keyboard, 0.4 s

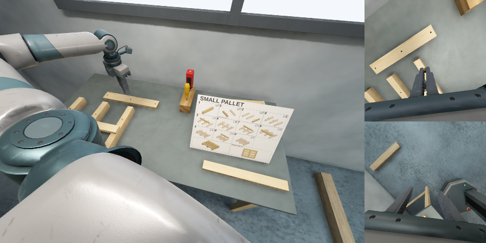R 656 450 -107, 0 100 0, -88 0 -48, 76. L -304 525 587, 0 100 0, 80 0 -60, 6. Base. Head 37 54. Camera 729, 0 81 59, 100 0 0

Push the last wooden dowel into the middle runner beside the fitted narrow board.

L> a87 f33 s12 q9 x6
